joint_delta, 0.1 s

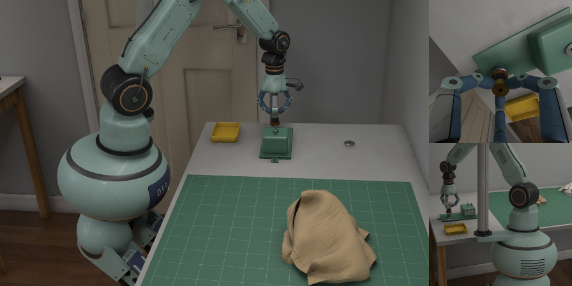R joints -48 27 105 -11 41 -168, 304 362 860, 0 1 -100, -72 -69 0, 22, tips 0 -19 131, 16 10 132, -17 8 132. Torso joints 215. Base. Camera 669 -1220 1549, -31 84 -44, 95 32 -5

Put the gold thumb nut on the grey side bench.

R500486487505526498485t500503498i493496496m507498496
